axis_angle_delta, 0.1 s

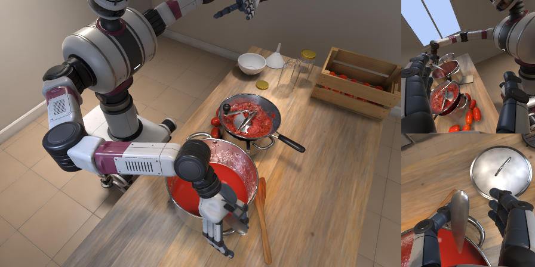R 845 -361 222, 59 -11 -80, -25 -97 -5, 59, tips 0 -31 147, 23 45 149, 0 45 149, -23 45 149. L 475 311 409, -15 -99 -7, -90 16 -41, 126, tips 0 76 145, 23 -74 147, 0 -74 147, -23 -74 147. Camera 874 -588 869, -32 55 -77, 86 52 1

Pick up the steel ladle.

right position: -2.5 -2.5 0.1; rotation: 0.41 -0.18 -0.90 8.9; gripper: 7.4; thumb: 0.0 -1.5 -0.2; index: 0.0 0.0 -0.3; middle: 0.0 0.0 -0.3; ring: 0.0 0.0 -0.3
left position: 0.0 0.0 0.0
